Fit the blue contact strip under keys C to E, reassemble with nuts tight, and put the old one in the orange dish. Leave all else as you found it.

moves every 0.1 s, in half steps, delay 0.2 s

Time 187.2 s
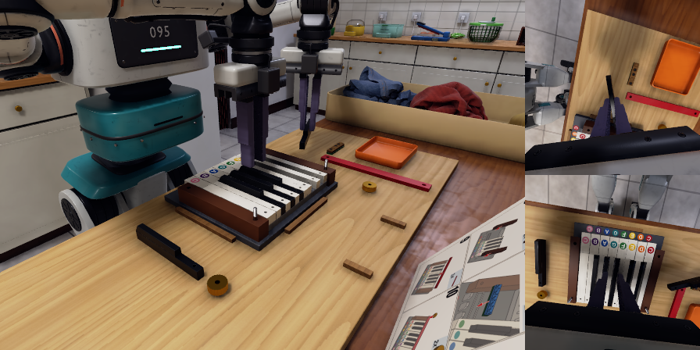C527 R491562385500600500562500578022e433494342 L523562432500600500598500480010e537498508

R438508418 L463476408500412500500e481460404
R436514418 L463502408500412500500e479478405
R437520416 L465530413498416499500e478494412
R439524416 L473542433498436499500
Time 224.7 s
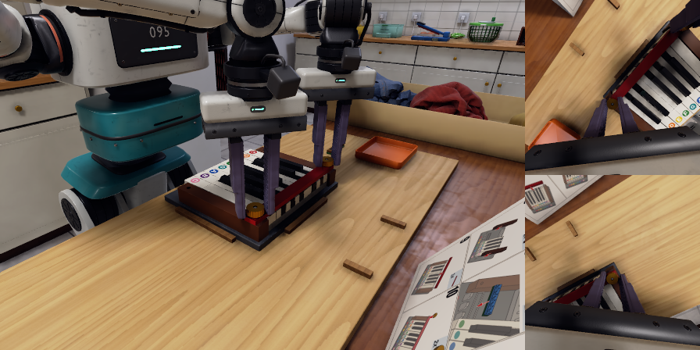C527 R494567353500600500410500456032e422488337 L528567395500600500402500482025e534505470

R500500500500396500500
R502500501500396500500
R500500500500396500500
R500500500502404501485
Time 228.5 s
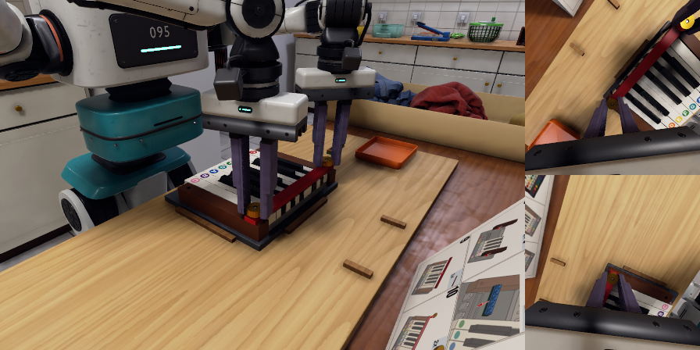C527 R494567353500600500408500540028e422484339 L528567395500600500402500482026e534505470

hold
R500490500 L498488499
R500472500 L498470499
R479450499 L501464509500488500500
R444430495 L506472524500468500500
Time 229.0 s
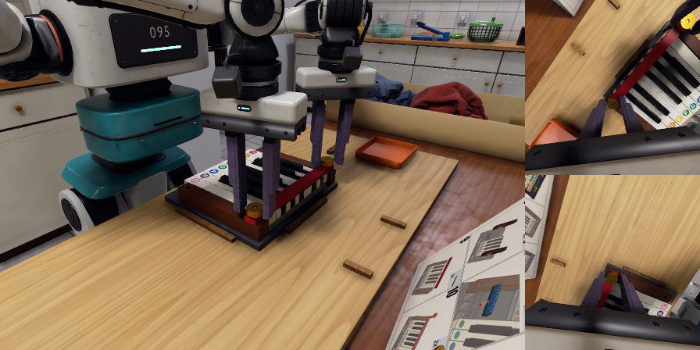C527 R494565353500600500409500541035e421483340 L528565395500600500402500482035e534504470

R422430491500500500505 L512480543500442500495
R422444491 L519488560500418500500e515486559
R444464495 L524498570502404501500
R475486499 L523506572502400501500
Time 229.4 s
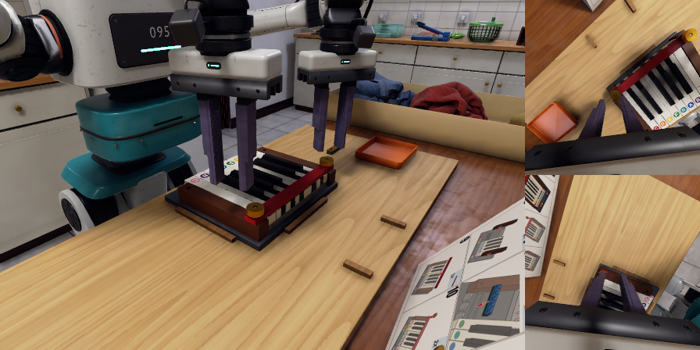C527 R482551351501600500409501541035e406477337 L530560402500600499413500451035e536501478

L523514572502400501500
R500502500 L524518570502400501500e506502572
R500500500499500502500 L523520572502400501500e502500571
L523520572502400501500e500508572
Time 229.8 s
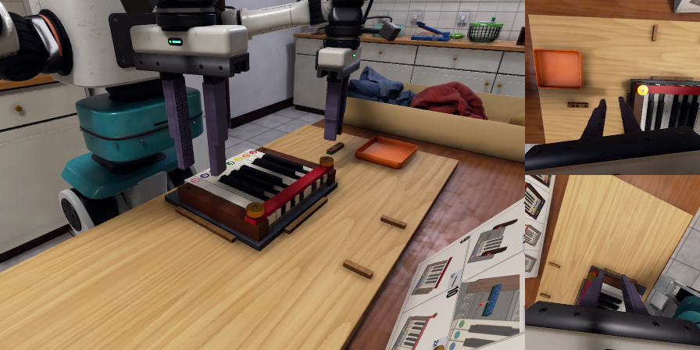C527 R477548351501600500409501541040e403476336 L535561416500600499462499408030e538502491

L524524570500400500500e496510571
L523528572502400501500e493512568
L520526562502412501500e492514559
L514526543502438501500e493508538
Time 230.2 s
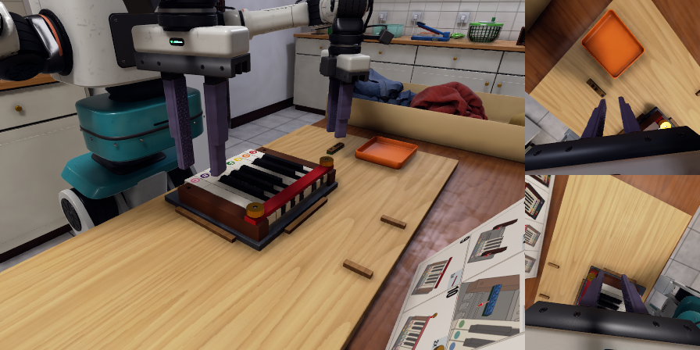C527 R477548351500600500409500541040e403476336 L540566431500600499537499407030e538503507

L508518524500464500500e495506520
L503506510500486500500
hold
L500500500
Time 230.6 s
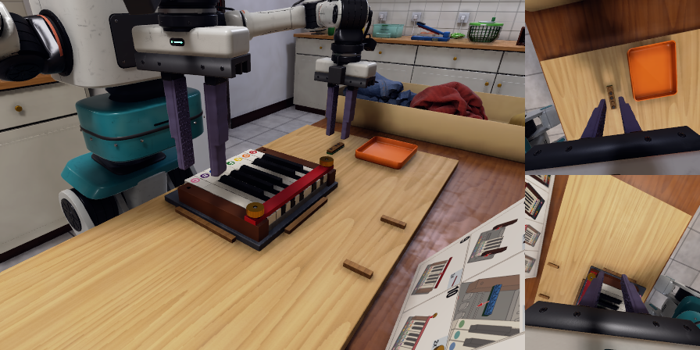C527 R477548351500600500409500541040e403476336 L543571442500600499578500437030e536505517

hold
hold
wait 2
L498522499
L497542501500498500500
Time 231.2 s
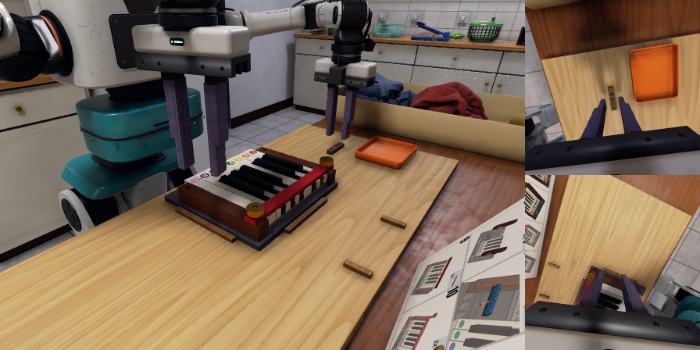C527 R477548351500600500409500541040e403476336 L543571442500600500578500437030e536505517

L499538502
L500524500
L501512498
L500504500
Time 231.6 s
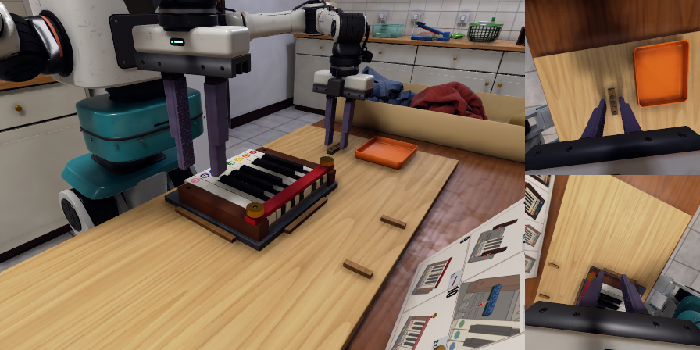C527 R477548351500600500409500541040e403476336 L543578442500600500578500438030e536508517

hold
L500500500500500500481
hold
L500500500
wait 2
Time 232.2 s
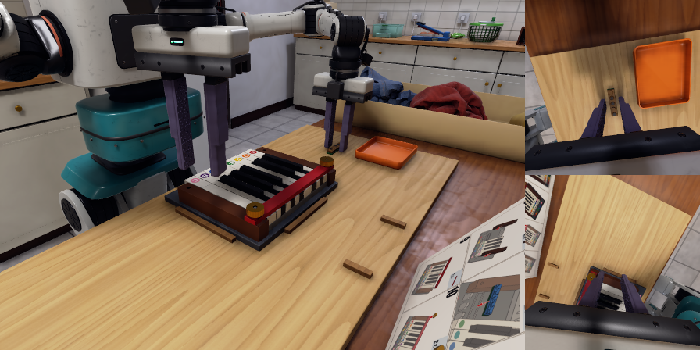C527 R477548351500600500409500541040e403476336 L543579442500600500578500438030e537508517

hold
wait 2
L500486500
L500472500
L500460500
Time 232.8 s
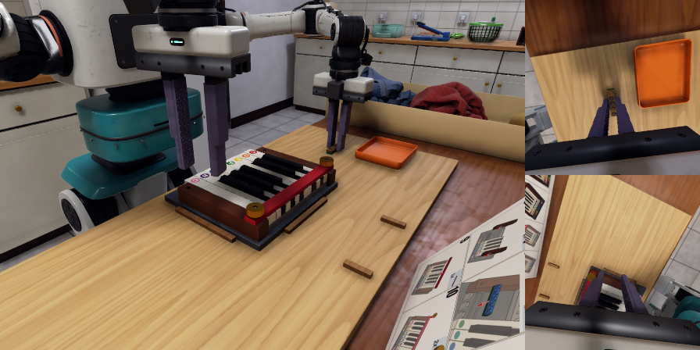C527 R477548351500600500409500541040e403476336 L543579442500600500578500438015e536508517

L503458499
L519466494
L539478486
L563488478e506490470
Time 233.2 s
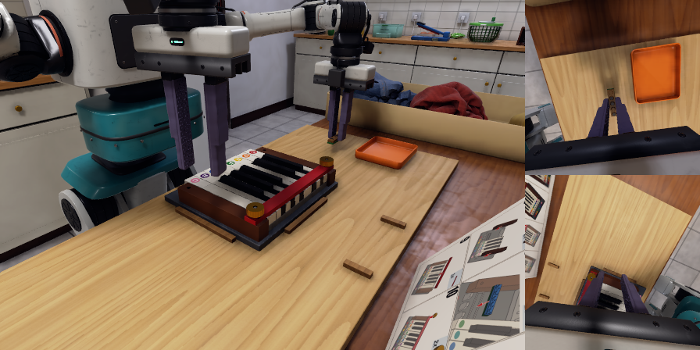C527 R477548351500600500409500541040e403476336 L543571442500600499578500438015e536506517

L581496476e507492462
L589502472501500498500e507494451
L586506473
L567508479
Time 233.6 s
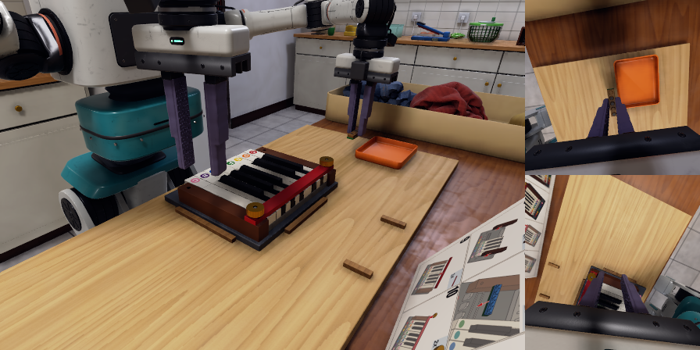C527 R477548351500600500409500541040e403476336 L558568437499600500578501438015e538504507

L545512486
L524510494
hold
hold
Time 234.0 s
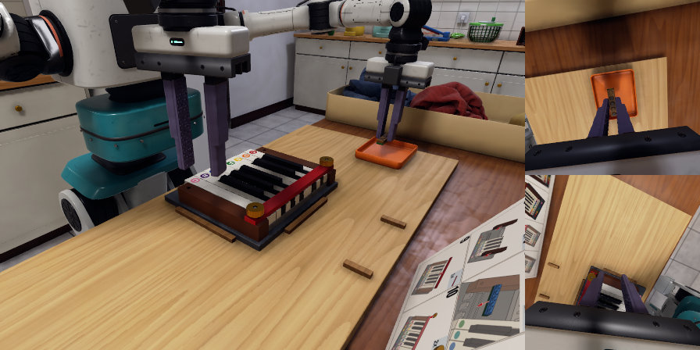C527 R477548351500600500409500541040e403476336 L571570434499600500578501438015e539505501

hold
hold
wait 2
L500522500
L500542500
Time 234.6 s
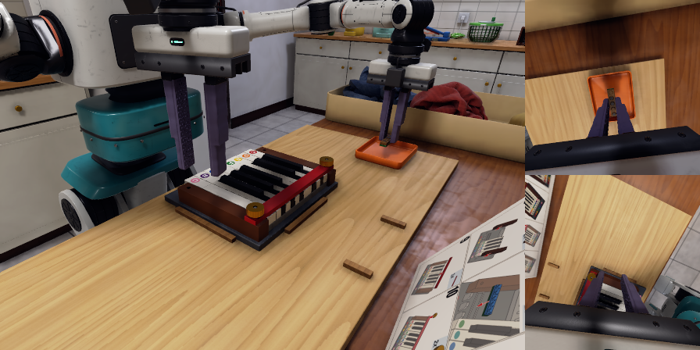C527 R477548351500600500409500541040e403476336 L572570433500600500578500438015e539505501

L500538500
L500524500500500500510
L500512500500500500509
hold
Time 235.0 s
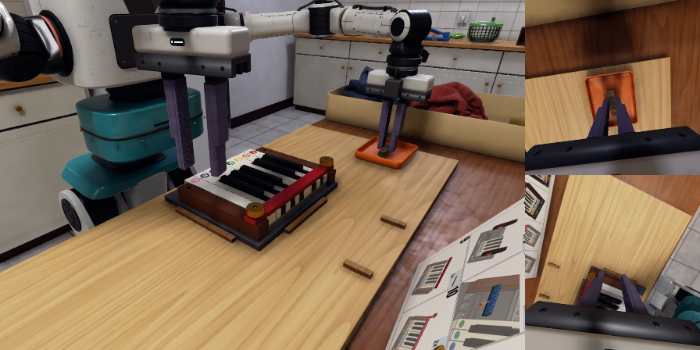C527 R477548351500600500409500541040e403476336 L572577433500600500578500438015e539508501

hold
hold
hold
hold
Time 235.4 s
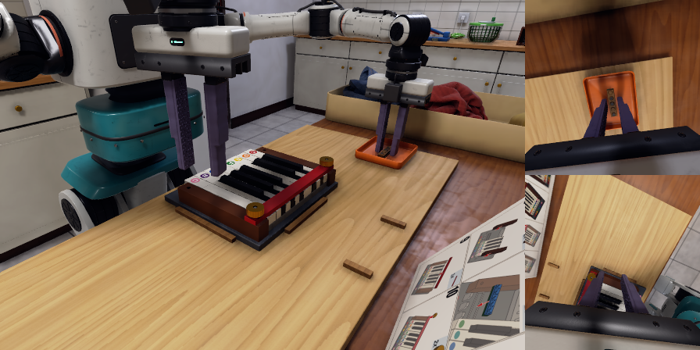C527 R477548351500600500409500541040e403476336 L572578433500600500578500438024e539509501

hold
L500458500
L500418500
L498402499e495458496
L500412500e494460494
L500446500e496476494
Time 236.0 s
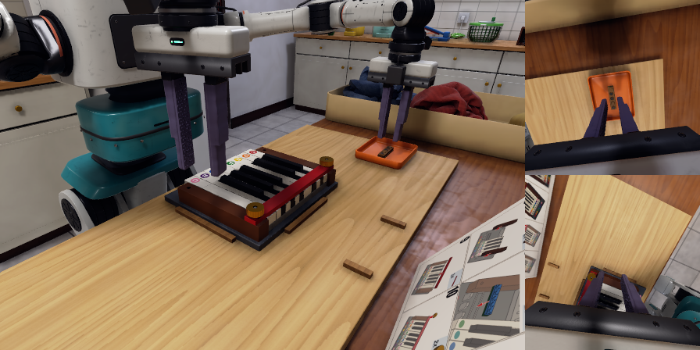C527 R477548351500600500409500541040e403476336 L572564433500600500578500438024e539503500

Le497490497
L500500500
hold
hold
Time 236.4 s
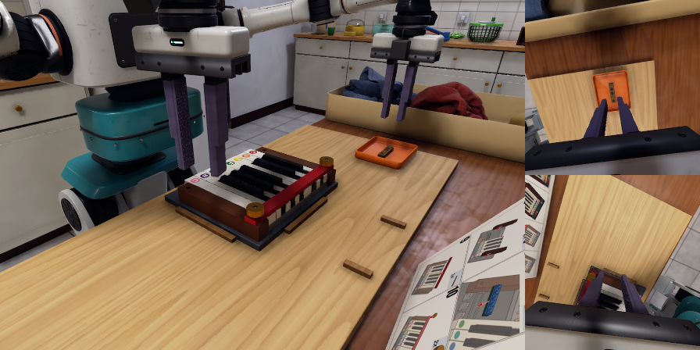C527 R477548351500600500409500541040e403476336 L572557433500600500578500438024e538499499

hold
hold
hold
hold
